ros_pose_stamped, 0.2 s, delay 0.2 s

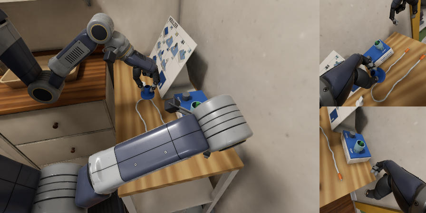R 589 -184 153, 0 0 -100, 82 57 -1, 55, tips 15 12 124, 24 82 125, 6 82 126, -10 40 66, -22 39 60. L 486 93 182, 1 0 -100, -97 26 -1, 14, tips 16 -32 124, 24 -61 125, 9 -60 126, -10 -43 56, -22 -42 51. Base. Camera 369 -379 549, 24 68 -69, 94 -34 -2
right_pose: {position: {x: 0.5885, y: -0.1835, z: 0.1527}, orientation: {x: -0.466, y: -0.885, z: 0.003, w: 0.001}}
right_gripper: {position: 0.0553}
right_thumb: {thumb_x: 0.0150, thumb_y: 0.0116, thumb_z: 0.1244}
right_index: {index_x: 0.0236, index_y: 0.0822, index_z: 0.1252}
right_middle: {middle_x: 0.0057, middle_y: 0.0817, middle_z: 0.1256}
right_ring: {ring_x: -0.0099, ring_y: 0.0399, ring_z: 0.0657}
right_little: {little_x: -0.0215, little_y: 0.0391, little_z: 0.0596}
left_pose: {position: {x: 0.4858, y: 0.0931, z: 0.1819}, orientation: {x: -0.608, y: 0.794, z: -0.002, w: 0.002}}
left_gripper: {position: 0.0137}
left_thumb: {thumb_x: 0.0156, thumb_y: -0.0320, thumb_z: 0.1241}
left_index: {index_x: 0.0241, index_y: -0.0612, index_z: 0.1254}
left_middle: {middle_x: 0.0094, middle_y: -0.0602, middle_z: 0.1256}
left_ring: {ring_x: -0.0101, ring_y: -0.0429, ring_z: 0.0560}
left_little: {little_x: -0.0219, little_y: -0.0417, little_z: 0.0509}
base: {forward: 0.0000, left: 0.0000, turn_left: 0.000}

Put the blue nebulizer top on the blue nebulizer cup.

right_pose: {position: {x: 0.5885, y: -0.1838, z: 0.1525}, orientation: {x: -0.466, y: -0.885, z: 0.003, w: 0.002}}
right_thumb: {thumb_x: 0.0151, thumb_y: 0.0113, thumb_z: 0.1244}
right_index: {index_x: 0.0236, index_y: 0.0830, index_z: 0.1251}
right_middle: {middle_x: 0.0057, middle_y: 0.0817, middle_z: 0.1257}
right_ring: {ring_x: -0.0099, ring_y: 0.0398, ring_z: 0.0656}
right_little: {little_x: -0.0210, little_y: 0.0391, little_z: 0.0590}
left_pose: {position: {x: 0.5732, y: 0.0456, z: 0.2187}, orientation: {x: -0.608, y: 0.794, z: -0.002, w: 0.001}}
left_gripper: {position: 0.0000}
left_thumb: {thumb_x: 0.0201, thumb_y: -0.0696, thumb_z: 0.1059}
left_index: {index_x: 0.0200, index_y: -0.0402, index_z: 0.1165}
left_middle: {middle_x: 0.0054, middle_y: -0.0410, middle_z: 0.1149}
left_ring: {ring_x: -0.0106, ring_y: -0.0426, ring_z: 0.0556}
left_little: {little_x: -0.0215, little_y: -0.0416, little_z: 0.0508}
base: {forward: 0.0000, left: -0.0001, turn_left: 0.000}
